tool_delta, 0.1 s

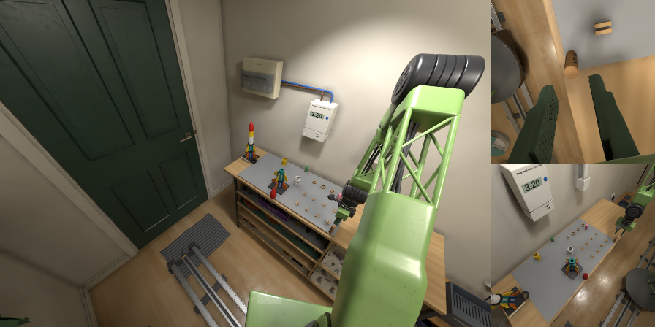R 496 806 494, 0 100 0, 63 0 78, 32. Base. Camera 931, 0 63 78, 100 0 0

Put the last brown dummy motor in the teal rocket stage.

R486496504500500506500 B500500500
